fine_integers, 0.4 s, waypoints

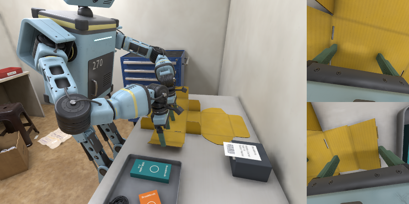R 477 -209 54, 15 3 -99, 2 -100 -3, 110. L 481 52 17, 21 0 -98, 0 -100 0, 110. Base. Camera 595 -809 518, -24 87 -44, 97 25 -5
47714,-20851,5366,-31056,-234,-2299,11000,48108,5199,1650,-31225,-67,-3368,10970,0,0,0

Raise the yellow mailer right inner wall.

47694,-21006,6069,-30807,-262,-2214,11000,47967,5231,565,-31222,-79,-3253,10987,-1,-3,-2
